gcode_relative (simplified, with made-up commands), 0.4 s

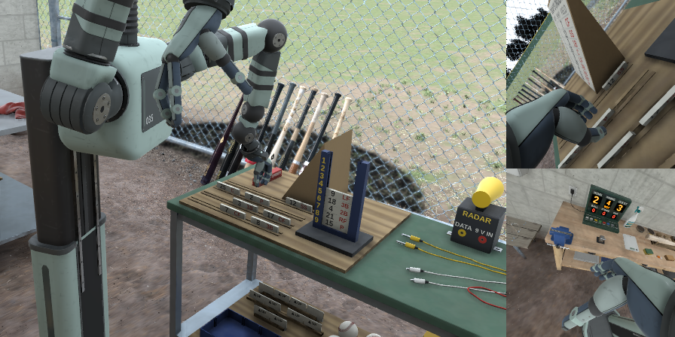R 398 -424 601, 48 -6 -88, -70 -63 -33, 81, tips 13 -10 103, 18 89 104, 3 90 105, -11 90 102. L 270 487 106, -1 -8 -100, -40 -91 8, 25, tips 12 -20 104, 17 -58 105, 3 -58 105, -11 -59 102. Base. Camera 599 -1021 766, -22 90 -37, 96 26 7

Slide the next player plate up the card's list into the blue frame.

T1 G91 G1 X-0.1 Y0.3 Z0.1
T2 G91 G1 X-77.7 Y55.9 Z-11.4 A3.2 B-0.6 C1.2 S25.9
